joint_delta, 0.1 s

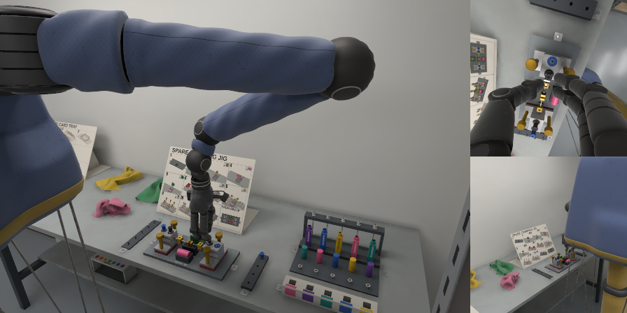R joints 85 60 -124 133 -60 -30 -34, 446 -323 925, 5 1 -100, -98 -18 -5, 16, tips 0 -20 177, 15 19 178, -15 19 178. Torso joints 915. Base. Camera -276 -783 1543, 83 40 -38, 42 -91 -3

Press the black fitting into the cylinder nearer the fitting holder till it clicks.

R475506512520500438628499t500500500i500500500m500500500 B500500500
